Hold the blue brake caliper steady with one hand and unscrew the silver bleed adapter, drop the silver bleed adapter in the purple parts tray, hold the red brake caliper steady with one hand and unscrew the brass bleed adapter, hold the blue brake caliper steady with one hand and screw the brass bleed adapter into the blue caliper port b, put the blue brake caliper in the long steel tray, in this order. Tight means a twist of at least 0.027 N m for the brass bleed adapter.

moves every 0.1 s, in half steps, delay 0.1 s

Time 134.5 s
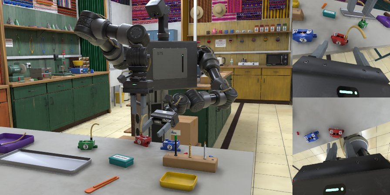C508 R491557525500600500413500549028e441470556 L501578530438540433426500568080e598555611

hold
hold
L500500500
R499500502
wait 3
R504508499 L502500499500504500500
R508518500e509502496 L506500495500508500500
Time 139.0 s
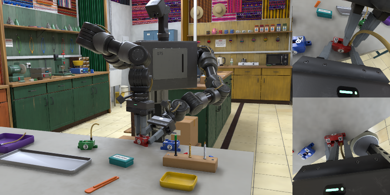C508 R492577525500600501435499576017e443482552 L495582521432540439433500574054e587550607

R500500500500604500500
R500500500500606500500
R500500500500606500500e496510499
R502500501500606500500
R502498501500604500500e498504499
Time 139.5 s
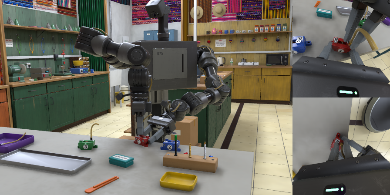C508 R492577525500600500521499598017e442486551 L495582521432540439433500574054e587550607

R500500500500604500500e498496501
R500500500500606500500
R501500502500606500500e498506499
R499500502500606500500
R500500500500600500500
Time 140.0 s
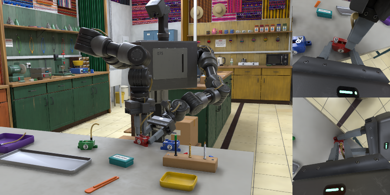C508 R492576525501600500590500544017e441487551 L495582521432540439433500574054e587550607

R500500500500566500500
hold
hold
R500500500500500500483
hold
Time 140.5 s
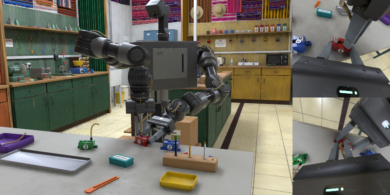C508 R492576525500600500600500507017e440489551 L495582521432540439433500574054e587550607

hold
hold
R500500500500492500500
R500500500500452500500e504488501
R500500500500410500500
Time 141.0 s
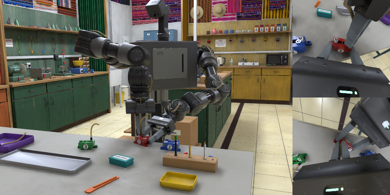C508 R492576525501600500599499511007e440489551 L495582521432540439433500574054e587550607

R500500500500386500500
R500498500500382500500e508482502
R500500500500380500500
R500500500500382500500
R500500500500380500500e510482501
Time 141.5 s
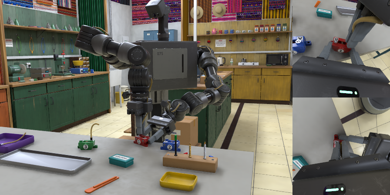C508 R492576525501600500546499589007e442485552 L495582521432540439433500574054e587550607

R498498499500378500500
R498500499500380500500
R498500499499380502500e502496501
R498500499499380502500
R498500499500380500500
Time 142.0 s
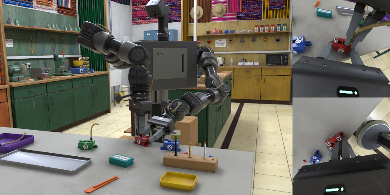C508 R492576525500600501446499584007e444481552 L495582521432540439433500574054e587550607

R501500498500382500500e500500500
R501500498500380500500
R501500498498380499500
R501500498498380499500e496502501
R501500498500380500500
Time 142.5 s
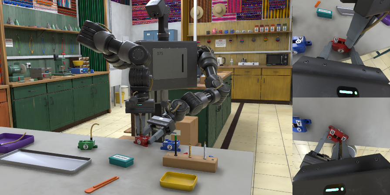C508 R492576525500600500400500496007e444481552 L495582520432540439433500574054e587550607

R501500498500380500500
R501500498498380499500e494504500
R501500498498380499500
R500500500500378500500
R500500500500380500500e496502501
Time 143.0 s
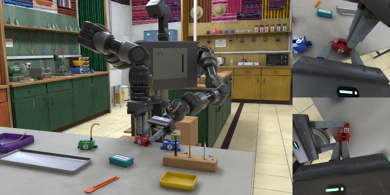C508 R492576525500600500454499411007e444481552 L495582520432540439433500574054e587550607

R500500500500380500500
R501498498500378500500
R500498500500380500500e498502499
R502498501500388500500
R502500501500428500500
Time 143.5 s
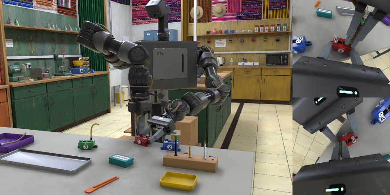C508 R492576525500600499553500415007e443481552 L495582521432540439433500574054e587550607

R500500500500468500500
hold
hold
R500500500500500500514
R500500500500500500509
hold
